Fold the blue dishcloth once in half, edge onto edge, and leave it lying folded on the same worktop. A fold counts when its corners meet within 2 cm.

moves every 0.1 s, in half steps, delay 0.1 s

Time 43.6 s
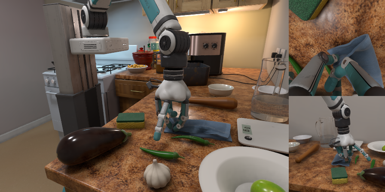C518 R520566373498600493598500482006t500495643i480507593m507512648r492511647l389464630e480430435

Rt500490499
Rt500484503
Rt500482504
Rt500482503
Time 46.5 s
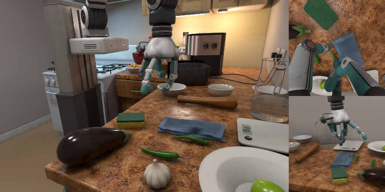C518 R512537380499600493598500483024t500465646i480507593m507510647r492510647l389464630e469407448

hold
hold
R498498502
hold
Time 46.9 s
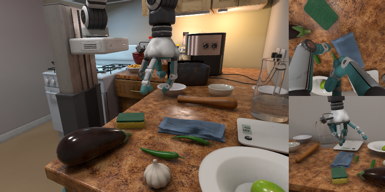C518 R512537380499600493598500483024t500465646i480507593m507510647r492510647l389464630e469407448

done
